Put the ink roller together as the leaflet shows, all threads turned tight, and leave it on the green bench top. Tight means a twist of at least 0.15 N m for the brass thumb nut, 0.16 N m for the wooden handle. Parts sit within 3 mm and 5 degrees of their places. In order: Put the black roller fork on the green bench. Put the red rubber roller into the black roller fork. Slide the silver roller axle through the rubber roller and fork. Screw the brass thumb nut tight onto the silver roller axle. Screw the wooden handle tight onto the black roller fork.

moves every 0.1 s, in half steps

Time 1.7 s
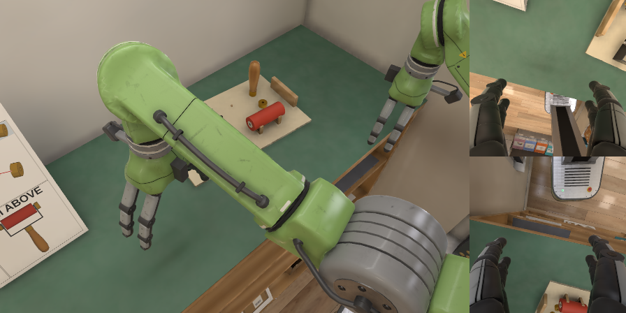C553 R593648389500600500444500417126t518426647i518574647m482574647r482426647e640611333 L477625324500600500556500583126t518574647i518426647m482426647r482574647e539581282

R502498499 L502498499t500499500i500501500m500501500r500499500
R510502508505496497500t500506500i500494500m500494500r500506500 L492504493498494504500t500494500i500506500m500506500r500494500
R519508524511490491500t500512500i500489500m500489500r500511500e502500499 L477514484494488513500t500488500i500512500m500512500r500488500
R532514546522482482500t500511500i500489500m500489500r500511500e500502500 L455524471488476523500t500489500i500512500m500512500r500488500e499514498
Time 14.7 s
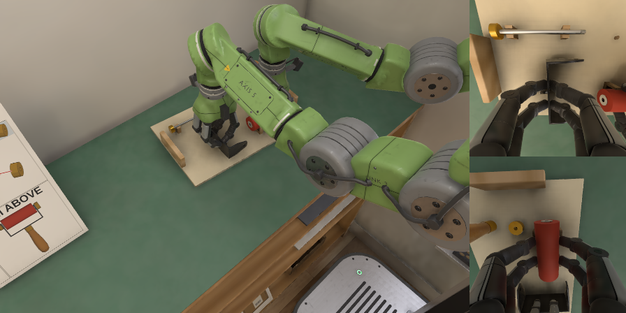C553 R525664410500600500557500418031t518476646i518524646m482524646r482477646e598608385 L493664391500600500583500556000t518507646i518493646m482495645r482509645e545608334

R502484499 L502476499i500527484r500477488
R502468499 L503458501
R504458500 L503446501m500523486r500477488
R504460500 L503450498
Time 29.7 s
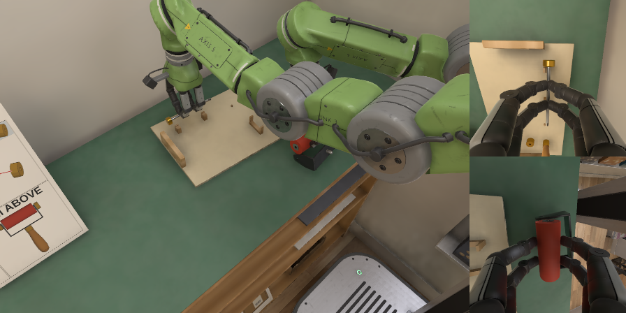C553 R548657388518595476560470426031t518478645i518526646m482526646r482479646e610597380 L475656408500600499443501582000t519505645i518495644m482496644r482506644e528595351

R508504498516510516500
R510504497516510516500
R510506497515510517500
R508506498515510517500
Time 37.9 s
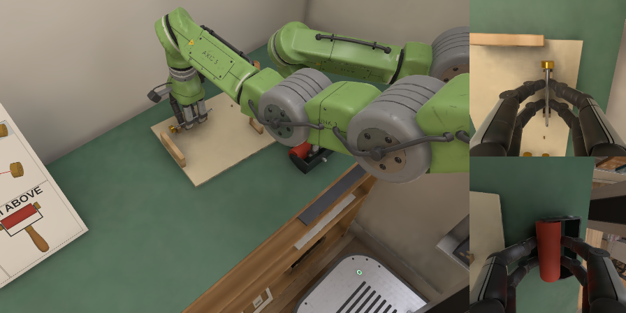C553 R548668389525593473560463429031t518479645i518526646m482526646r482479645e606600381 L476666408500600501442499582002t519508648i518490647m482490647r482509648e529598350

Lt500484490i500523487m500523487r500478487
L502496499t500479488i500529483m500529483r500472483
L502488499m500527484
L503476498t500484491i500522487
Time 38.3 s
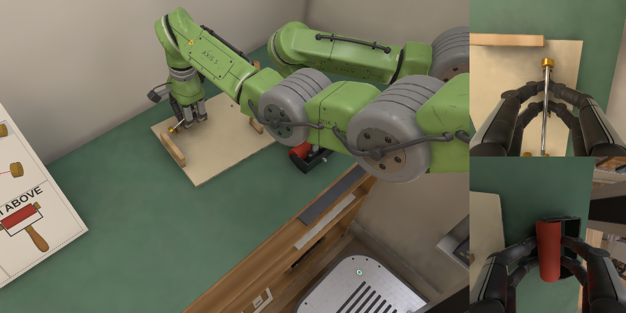C553 R548668389525593473560463429031t518479645i518526646m482526646r482479645e606600381 L476666408500600501442499582000t519503645i518496643m482496644r482504644e529597350

L503464498t500486493i500518490m500520489r500480489
L504458500t500488494i500516492m500518491r500482491
L503464498t500493497i500508497m500510496r500490496
L503472498r500489495
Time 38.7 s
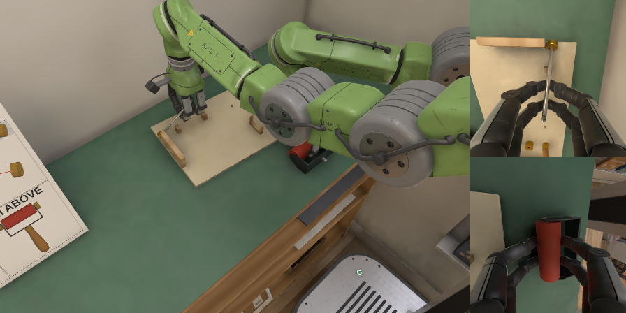C553 R548668389525593473560463429031t518479645i518526647m482526646r482479645e606600381 L476658408499600501442499582000t519505646i518495645m482494645r482505645e529597350

hold
Lt500491496i500510496
hold
Lm500512495
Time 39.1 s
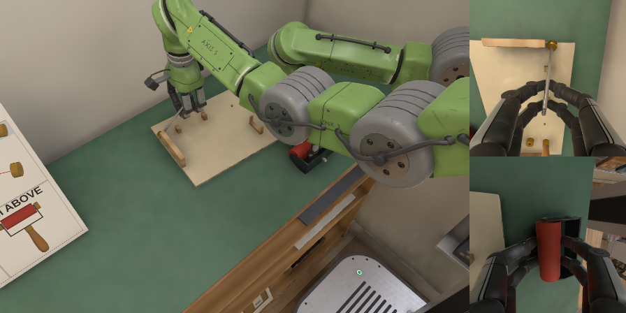C553 R548668389525593473560463429031t518479645i518526646m482526646r482479645e606600381 L476657408500600501442499582000t519505646i518495645m482494645r482505646e529596350

Li500511495
hold
L504496500t500492496r500488494
L506494499
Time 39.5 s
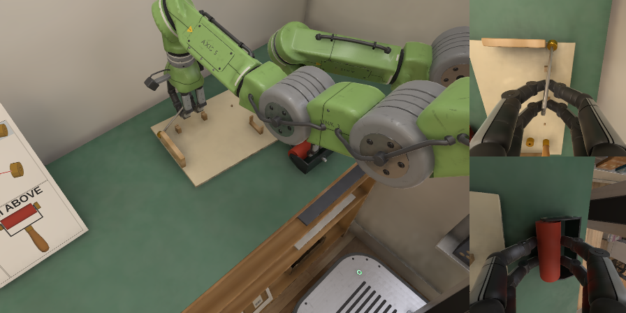C553 R548668389525593473560463429031t518479645i518526646m482526646r482479645e606600381 L476657408500600501442499582000t519504646i518494645m482494646r482505646e529596350

Lt500490495i500514494m500515493r500485493
L505498497i500514493
Lt500491496i500512495m500513494r500487494
Lt500492496i500511495m500512494
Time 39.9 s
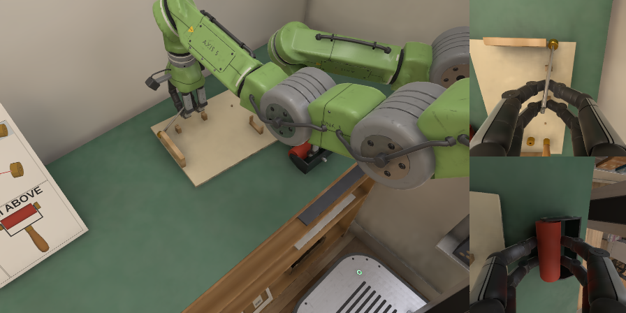C553 R548668389525593473560463429031t518479645i518526646m482526646r482479645e606600381 L477657407500600501442499582000t519504646i518495646m482494646r482505646e530597350

hold
hold
hold
Lt500490495i500513493m500514493r500485493
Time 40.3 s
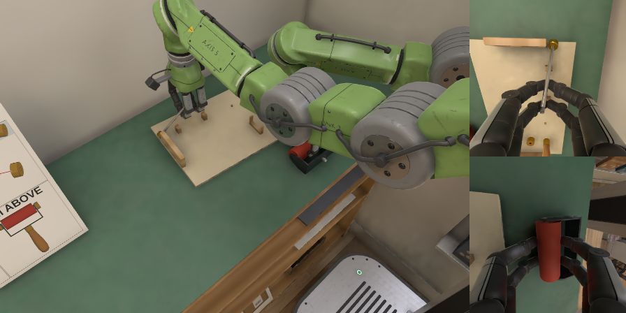C553 R548668389525593473560463429031t518479645i518526646m482526646r482479645e606600381 L477657407500600501442499582000t519505646i518494646m482494646r482505646e530597350

Lt500487493i500517491m500517491r500482491
Lt500485492i500520489m500520489r500479489
Rt500519492i500472490m500471490 L504498500501502497500t500483491i500523487m500523487r500477487
L506500499501504495500t500482490i500525485m500525485r500475485
L506502499503506494500t500482489r500475484
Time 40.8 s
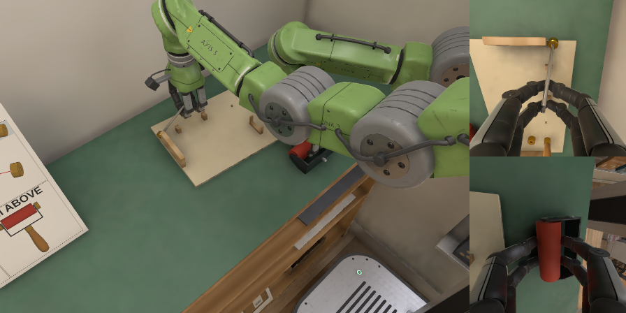C553 R548668389525593473560463429031t518479645i518526647m482527647r482479645e606600381 L477657407502600501443500582000t519503646i518496645m482494646r482505646e529596350

L509504499507508492500t500488494i500517491m500519490r500481490
L509504499506510490500t500483490i500524485m500527484r500473484
L511506498505510488500
L511506498506510487500t499481489
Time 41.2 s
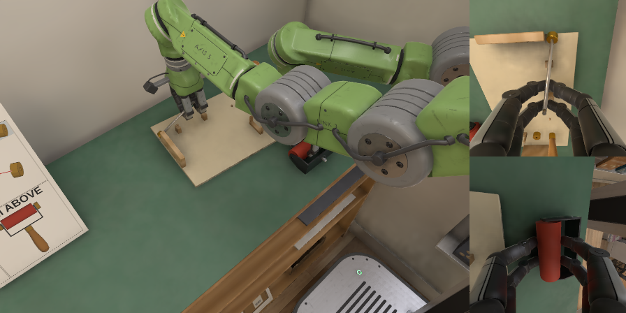C553 R548668389525593473560463429031t518479645i518526647m482527647r482479645e606600381 L478658408509599505449501586000t519504646i518496645m482495645r482504646e527595349

L511508498507510489500
L509508499507510489500
L508506498507510489500
L508506498506510490500
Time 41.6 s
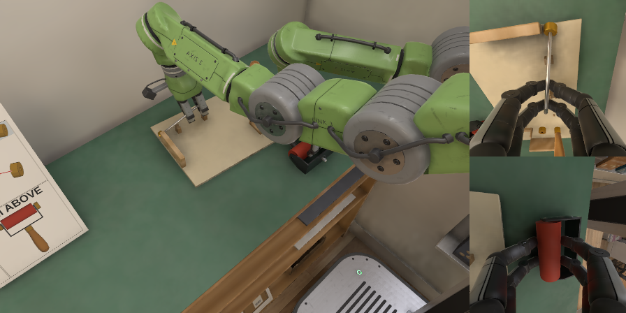C553 R548668389525593473560463429031t518479645i518526647m482527647r482479645e606600381 L480660408518598509456500590000t519504646i518495645m482495645r482504646e525594349

L508506498506510490500
L506504499505506493500
L503502498502504496500
hold
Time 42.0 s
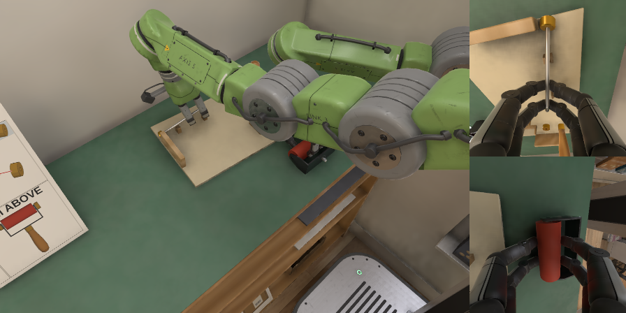C553 R548668389525593473560463429031t518479645i518526647m482527647r482479645e606600381 L481662408524596510461500592000t519504646i518495645m482495645r482504646e522592349

hold
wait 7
L504498500
hold
Lt500481489m500526485r500474484
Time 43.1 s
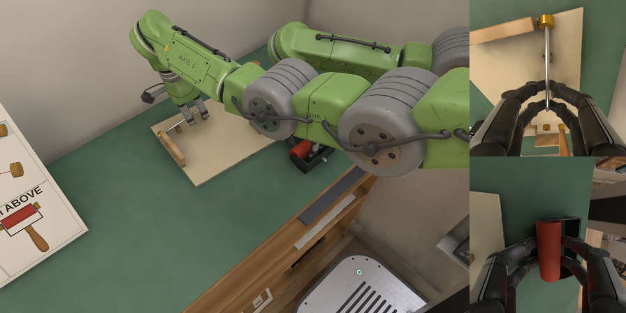C553 R548668389525593473560463429031t518479645i518526647m482527647r482479645e606600381 L481662408524596510461500592000t519504646i518495645m482495645r482504646e522592349

L503500498t500488493i500517491m500518490r500483490
Lt500503498i500500499m500500498r500500498
Lt500513500i500487502m500488501r500513501
Lt500513500i500486502m500487501r500514501
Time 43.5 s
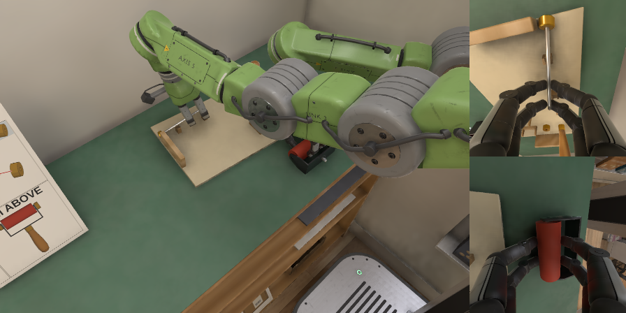C553 R548668389525593473560463429031t518479645i518526647m482527647r482479645e606600381 L481662408524596510461500592007t519512646i518490646m482489645r482510646e522592349

hold
hold
hold
hold
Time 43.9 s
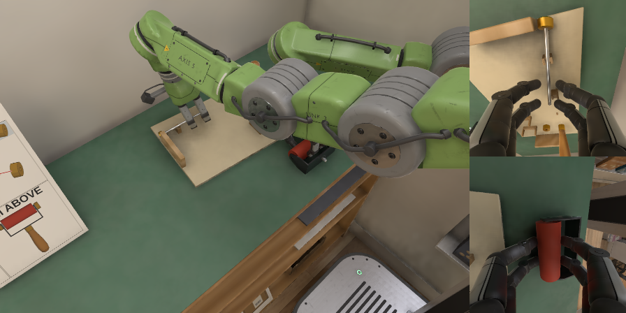C553 R548668389525593473560463429031t518479645i518526647m482527647r482479645e606600381 L481662408524596510461500592022t519519646i518481647m482481646r482519647e522592349

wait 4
L503496498
L503494498
L502486496
L500480496
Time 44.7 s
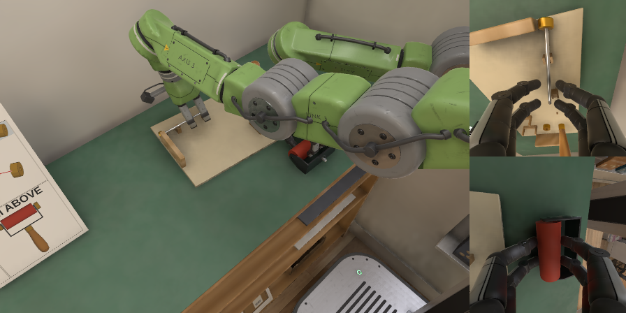C553 R548668389525593473560463429031t518479645i518526647m482527647r482479645e606600381 L481661408524596510461500592022t519519646i518481647m482481646r482519647e522592349

L492480493
L484486488
L473496486
L464504482
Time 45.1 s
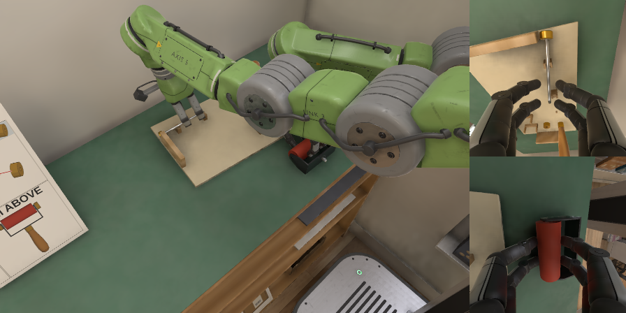C553 R549668389525593473560463429031t518479645i518526647m482527647r482479645e606600381 L477659406525596510461500592022t519519646i518481647m482481646r482519647e520589349

L461506481
L474504483
L489500490
hold
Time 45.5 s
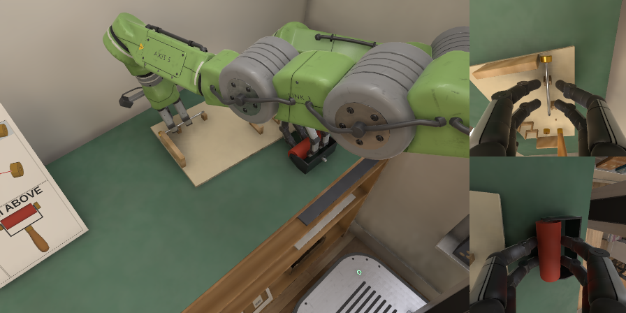C553 R548668389525593473560463429031t518479645i518526647m482527647r482479645e606600381 L470661403525596510461500592022t519519646i518481647m482481646r482519647e514583349

hold
R503498501
hold
hold
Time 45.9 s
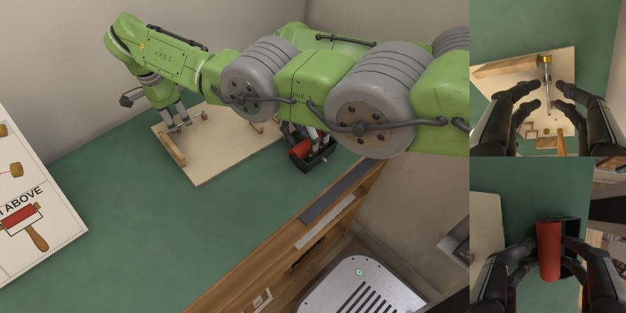C553 R548668389525593473560463429031t518479645i518526647m482527647r482479645e606600382 L470661403524596510461500592022t519519646i518481647m482481646r482519647e514583349

L505496497
L507496496
hold
hold
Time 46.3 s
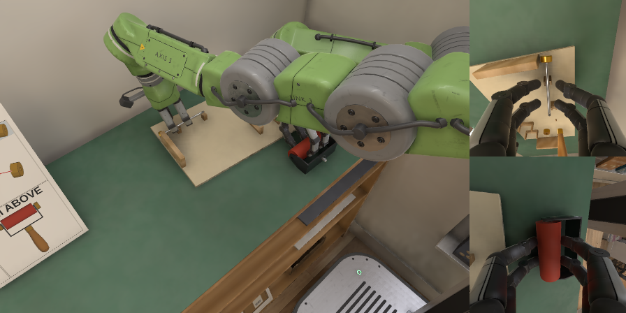C553 R548668389525593473560463429031t518479645i518526647m482527647r482479645e606600382 L470661403524596510461500592022t519519646i518481647m482481646r482519647e515584349

hold
hold
L505498497501498502500i500502500m500501500r500499500
L502500496504494502500t500495498i500509497m500508497r500491497
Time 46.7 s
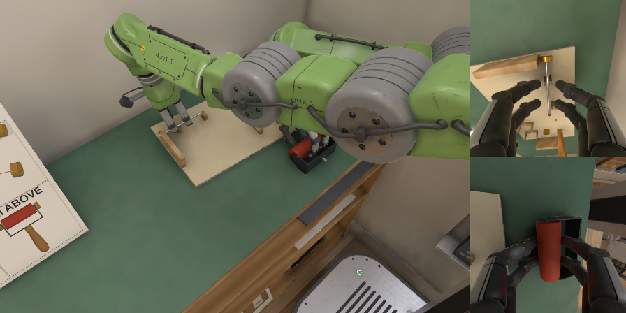C553 R548668389525593473560463429031t518479645i518526647m482527647r482479645e606600382 L470661403524597511460499592021t519519646i518482647m482482646r482519647e515585349

L500502493506490506500t500498500i500503500m500502500r500498500
L499504491508488509500t500497499i500506498m500505498r500495498
L502508492507490508500t500491497i500514494m500513495r500487495
L504510495506492506500t500501500i500500501m500499500r500500501
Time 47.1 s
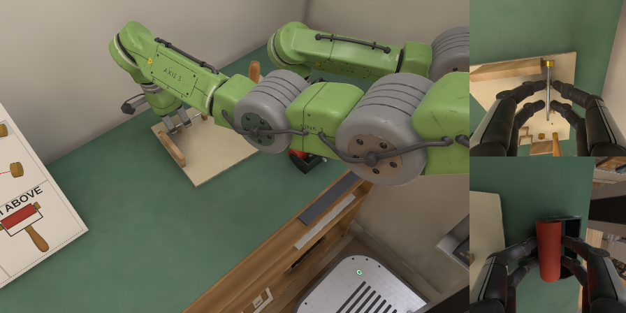C553 R548668389525593473560463429031t518479645i518526647m482527647r482479645e606600382 L469662402518597517453493588002t519512644i518493643m482492643r482508643e519594344

L503512498t500496499i500505498m500506498r500494498
L504514500t500504503i500490504m500492504r500508504
L504508502r500506502
L505506501
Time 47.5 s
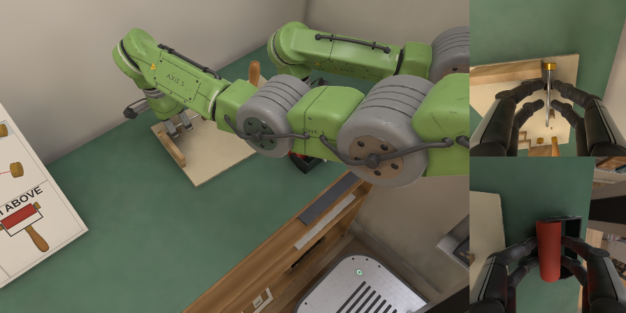C553 R548668389525593473560463429031t518479645i518526647m482527647r482479645e606600382 L470665402517597518452492588013t519515647i518486646m482486646r482514646e520595343

hold
hold
Rm499470489r499528487
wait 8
L502498499
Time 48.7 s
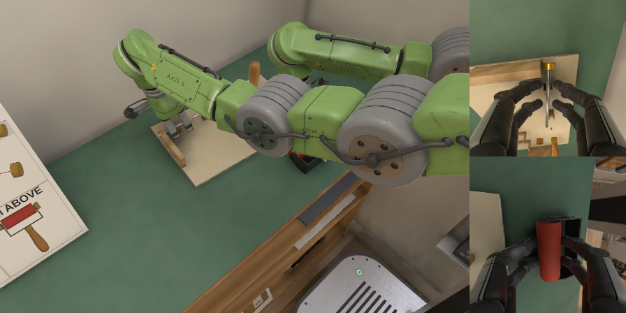C553 R548668389525593473560463429031t518479645i518526647m482527647r482479645e606600382 L470665402517597518452492588015t519516647i518484647m482484647r482516646e520595344

hold
hold
hold
Lt500496500i500503500m500503500r500498500
Lt500494500i500505500m500505500r500495500
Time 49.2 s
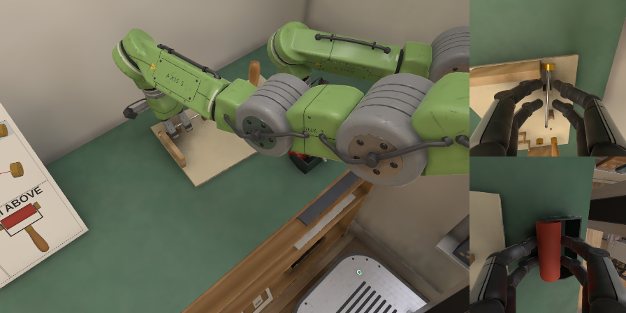C553 R548668389525593473560463429031t518479645i518526647m482527647r482479645e606600382 L469666402517597518452492588012t519514647i518485647m482485647r482515646e520595344

L504498500t500494500i500505500m500505500
Lt500494500i500505500m500505500r500495500
Lt500494500i500505500m500505500r500495500
Lt500499500i500503500m500505500r500495500
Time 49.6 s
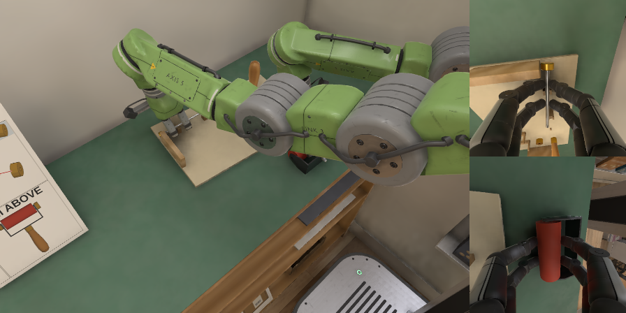C553 R548668389525593473560463429031t518479645i518526647m482527647r482479645e606600382 L469665403517597518452492588003t519508648i518489648m482490647r482510647e520595344

Li500501499m500501499r500498500
Lt500490495i500513494m500512494r500490495
Lt500482491i500523488m500522488r500479488
Lt500477488i500530483m500529483r500472483
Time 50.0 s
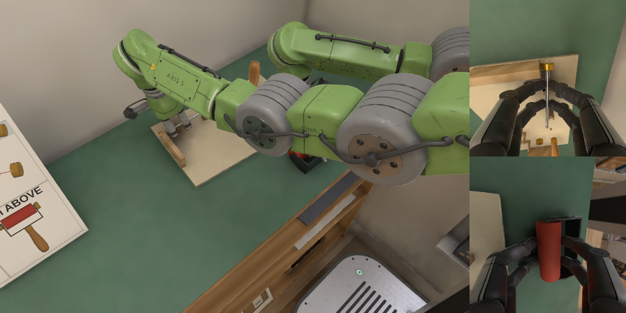C553 R548668389525593473560463429031t518479645i518526647m482527647r482479645e606600382 L469666403517597518452492588000t519507647i518491646m482492646r482508646e520595344

hold
Lr500474485
Lt500479488
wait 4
L503494498
L504492500
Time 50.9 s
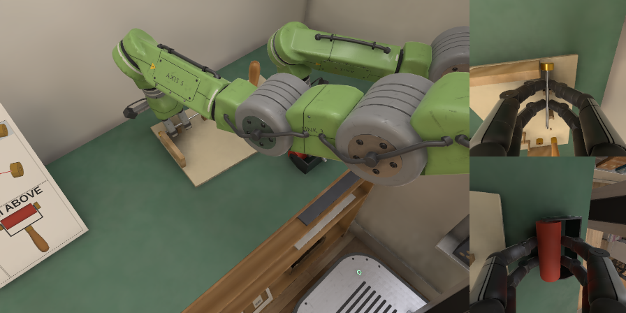C553 R548668389525593473560463429031t518479645i518526647m482527647r482479645e606600382 L469665403517597518453492588000t519506647i518491646m482492646r482507646e520595344

L504488500498498501500
L507482500496496505500
L511474503489494509500
L515470505484490512500
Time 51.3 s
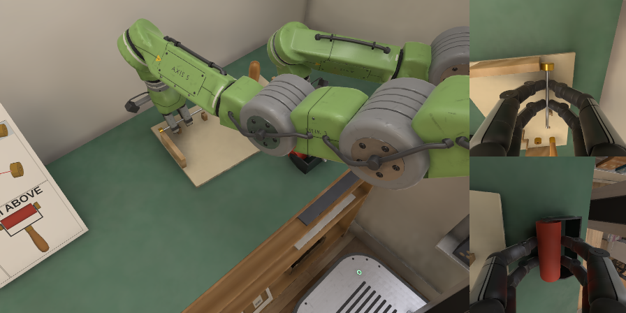C553 R548668389525593473560463429031t518479645i518526647m482527647r482479645e606600382 L470662403512598513450494586000t519506647i518491646m482492646r482507646e522596344

L515468510481488516500
L517472509480486517500
L513476506485490514500t499483490i500523486
L511486503489494509500m500523486
